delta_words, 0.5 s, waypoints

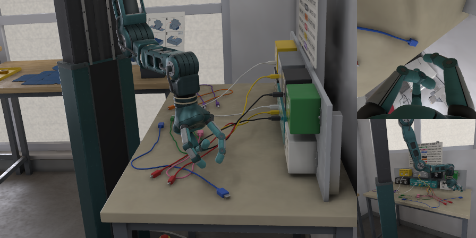R 37 472 1022, 30 76 -58, 35 -65 -68, 38, tips 0 29 107, 23 13 153, -22 13 152. Base. Camera 554, -2 33 94, 100 7 0

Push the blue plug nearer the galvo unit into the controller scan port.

R left 2 near 1 tipaway 0 close 1t500500500i500500500m500500500 B503500522
